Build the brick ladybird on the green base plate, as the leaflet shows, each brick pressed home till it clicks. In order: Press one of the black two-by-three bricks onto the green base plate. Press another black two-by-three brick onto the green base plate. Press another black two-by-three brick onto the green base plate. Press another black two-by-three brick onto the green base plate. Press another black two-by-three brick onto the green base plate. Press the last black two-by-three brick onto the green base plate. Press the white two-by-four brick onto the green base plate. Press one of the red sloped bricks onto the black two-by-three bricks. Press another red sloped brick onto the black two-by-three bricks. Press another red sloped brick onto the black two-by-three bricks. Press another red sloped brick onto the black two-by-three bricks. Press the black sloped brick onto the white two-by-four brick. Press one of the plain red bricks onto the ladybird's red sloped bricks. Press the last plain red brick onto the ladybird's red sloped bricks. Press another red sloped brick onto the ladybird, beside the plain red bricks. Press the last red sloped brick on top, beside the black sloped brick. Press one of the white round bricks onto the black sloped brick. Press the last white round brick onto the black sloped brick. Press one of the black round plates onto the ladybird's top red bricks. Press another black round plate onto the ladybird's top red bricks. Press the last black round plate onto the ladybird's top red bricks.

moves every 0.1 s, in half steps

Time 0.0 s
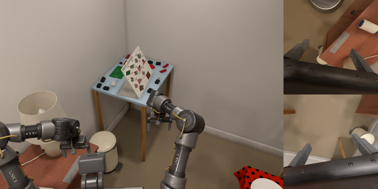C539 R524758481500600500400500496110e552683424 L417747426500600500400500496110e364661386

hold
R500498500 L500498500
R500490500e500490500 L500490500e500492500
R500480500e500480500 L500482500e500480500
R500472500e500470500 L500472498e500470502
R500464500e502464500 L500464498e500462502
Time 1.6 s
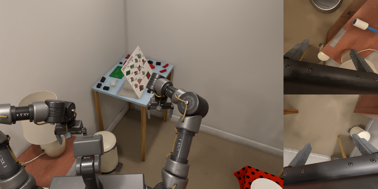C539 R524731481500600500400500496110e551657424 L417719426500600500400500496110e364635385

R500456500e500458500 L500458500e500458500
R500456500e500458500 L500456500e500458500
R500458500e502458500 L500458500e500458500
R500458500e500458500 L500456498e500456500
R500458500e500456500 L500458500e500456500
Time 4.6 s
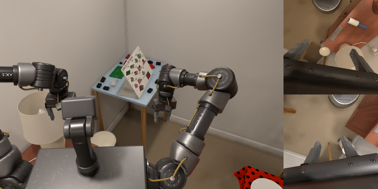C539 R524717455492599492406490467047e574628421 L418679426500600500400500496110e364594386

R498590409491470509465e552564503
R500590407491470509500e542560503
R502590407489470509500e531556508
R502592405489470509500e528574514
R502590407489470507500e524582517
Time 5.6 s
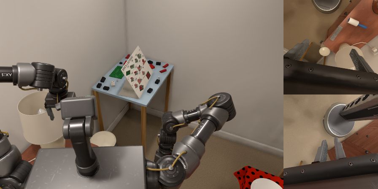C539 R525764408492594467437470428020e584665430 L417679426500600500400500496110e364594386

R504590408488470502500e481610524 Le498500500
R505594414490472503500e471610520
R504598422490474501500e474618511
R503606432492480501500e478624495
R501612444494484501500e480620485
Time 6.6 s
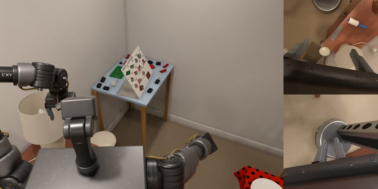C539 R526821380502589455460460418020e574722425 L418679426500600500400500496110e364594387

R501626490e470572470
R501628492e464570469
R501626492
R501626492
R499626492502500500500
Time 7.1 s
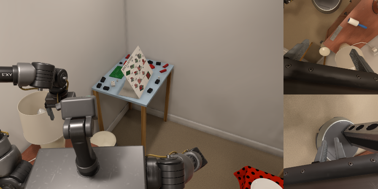C539 R526852378502589455460459418020e563741417 L418679426500600500400500496110e364594387

R499624492504500501500e443576444
R496626487506500501500
R490624483512500500500
R483622478518500500500
R475606458526500499500
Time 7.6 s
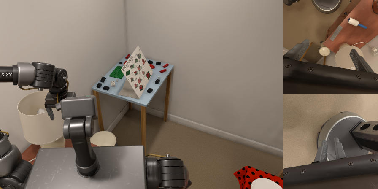C539 R523887373501593463460466415020e544761400 L418679427500600500400500496110e364594387

R472588436530500500500
R476564408526500499500
R484544391520500501500
R493526382516500500500
R496516376510500499500
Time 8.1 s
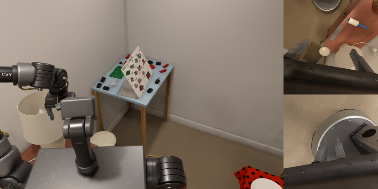C539 R518900347501598480461482410020e535771374 L417679426500600500400500496110e364594387

R499510381508502499500
R498508393
R498506407504500501500
R499504431
R499502460502500500500
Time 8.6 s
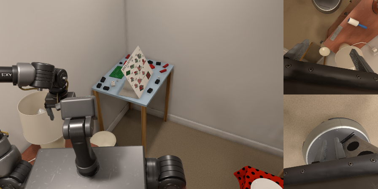C539 R518901323501599483460485409020e529772352 L417679426500600500400500496110e364594387

hold
hold
hold
hold
B500500497
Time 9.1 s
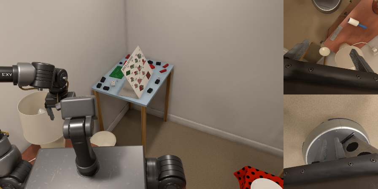C539 R518902323501599484460485409020e528772350 L417679426500600500400500496110e364594387

B500500487
B500500473
B500500459
L504500502 B500500447
B500500437
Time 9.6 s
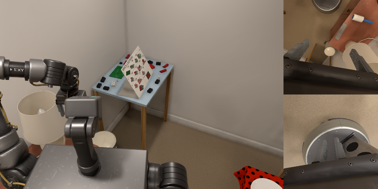C539 R515901315499599484448485416020e529772342 L430679431500600500400500509110e370594397

R500500498 L502500500 B500500429
B500500426
B500500424
B500500425
B500500429
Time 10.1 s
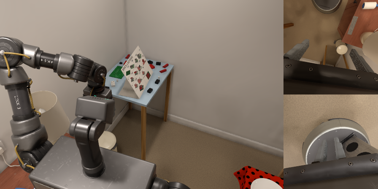C539 R508901302495599485429485431020e527772323 L453679436500600500406500533110e389594418

B500500436
B500500446
B500500457
B500500470
L497500499 B500500485
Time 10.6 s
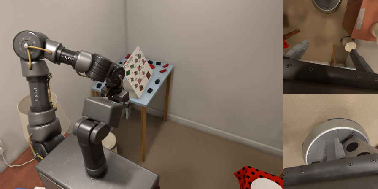C539 R500902293492599486417485446020e523772311 L472679435500600500414500551110e405594430

R501500502 L496500500
hold
L498500501
hold
hold
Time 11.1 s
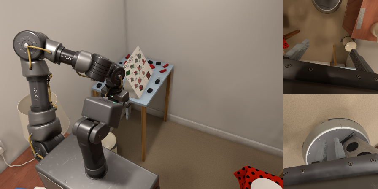C539 R500902293492599486417485446020e523772310 L472679435500600500414500551110e405594430

hold
B503500500
B507500500
B513500500
B518500499
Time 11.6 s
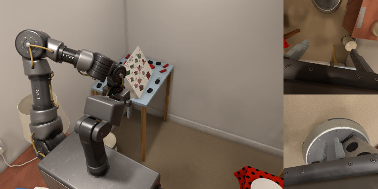C539 R501902295492599486417486446020e524772313 L473679436500600500414500551110e407594433

B523500499
B527500499
B532500500
B537500500
B541500500
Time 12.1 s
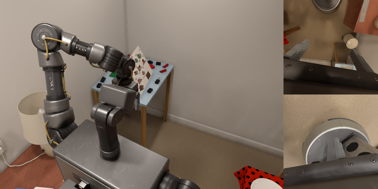C539 R510902310492599486417486446020e532772326 L482679452500600500414500551110e415594446

B545500499
B549500499
B553500499
B557500500
B560500500
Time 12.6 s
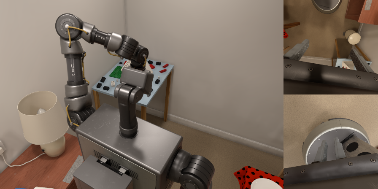C539 R524902334492599486417486446020e546772349 L496679476500600500414500551110e429594469

B563500499
B566500499
B568500499
B570500499
B573500499
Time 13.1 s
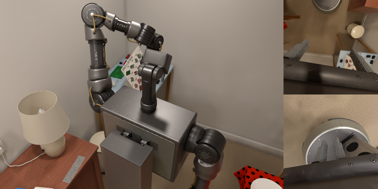C539 R543902365492599486417486446020e564772379 L515679507500600500414500551110e447594500

B573500499
B574500499
B577500499
B576500500
B576500500
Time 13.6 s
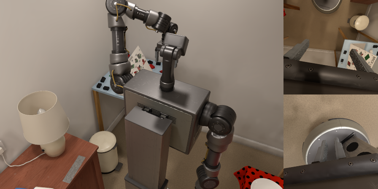C539 R563902399492599486417485446020e584772413 L537679541500600500414500552110e468594534

B577500499
B576500499
B574500499
B574500499
B572500499
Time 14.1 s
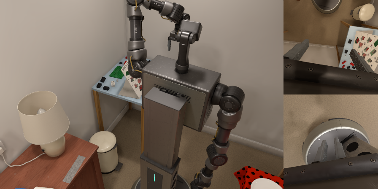C539 R582902431492599486417485447020e605772447 L556679572500600500415500552110e489594569

B570500499
B569500499
B566500499
B563500500
B561500500
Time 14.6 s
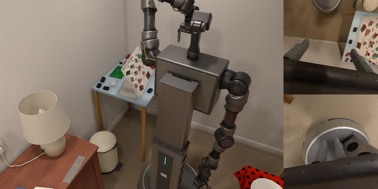C539 R602902464492599486417485447020e624772478 L576679606500600499415500552110e508594599

B558500499
B553500499
B550500499
B545500500
B541500500
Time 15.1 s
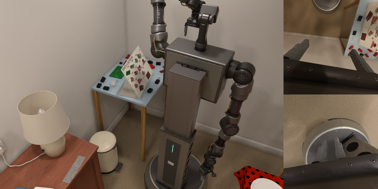C539 R616902487491599486416485447020e639772502 L591679629500600499415500552110e523594624

B537500500
B533500499
B528500499
B524500500
B518500500
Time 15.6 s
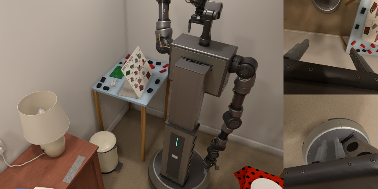C539 R625902500491599486416485447020e647772516 L599679642500600499415500552110e532594638

B513500500
B508500500
hold
hold
hold
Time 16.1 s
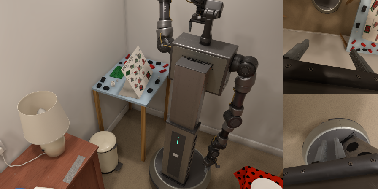C539 R626902502492599486416485447020e649772519 L600679644500600499415500552110e534594641

E508504
E532517
E566535
E597552
E616563
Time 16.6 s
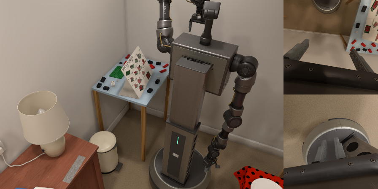C539 R626902502492599486416485447020e649772519 L600679644500600499415500552110e534594641

E618564
E601554
E567536
hold
hold
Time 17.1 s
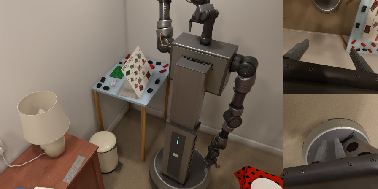C539 R626902502492599486416485447020e649772519 L600679644500600500415500552110e534594641

hold
hold
hold
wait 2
B503500504
B509500513
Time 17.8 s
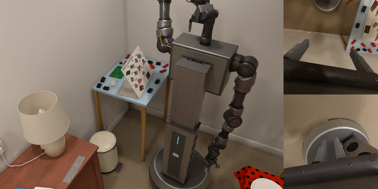C539 R627902503492599486417486447020e650772520 L600679645500600500414500552110e534594641

B517500525
B524501536
B531501546
L498502506 B536502555
B541502563
